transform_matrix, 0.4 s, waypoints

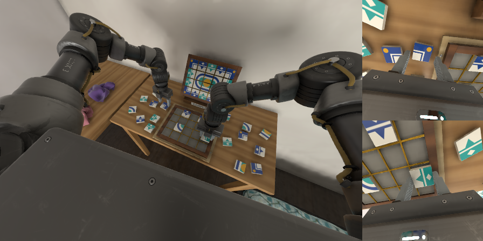R 418 -15 832, 0 0 -100, -10 -100 0, 47. L 567 292 824, 0 0 -100, -22 -98 0, 58. Base. Camera 116 24 1417, 51 17 -85, 33 -95 0
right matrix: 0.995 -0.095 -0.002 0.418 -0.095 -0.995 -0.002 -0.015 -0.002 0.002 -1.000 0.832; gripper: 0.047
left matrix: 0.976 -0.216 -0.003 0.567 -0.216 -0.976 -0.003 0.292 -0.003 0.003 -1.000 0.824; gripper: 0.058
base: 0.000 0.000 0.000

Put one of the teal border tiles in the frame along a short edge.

right matrix: 0.995 -0.097 -0.002 0.418 -0.097 -0.995 0.001 -0.013 -0.002 0.000 -1.000 0.831; gripper: 0.041
left matrix: 0.977 -0.214 -0.002 0.568 -0.214 -0.977 -0.001 0.292 -0.001 0.001 -1.000 0.822
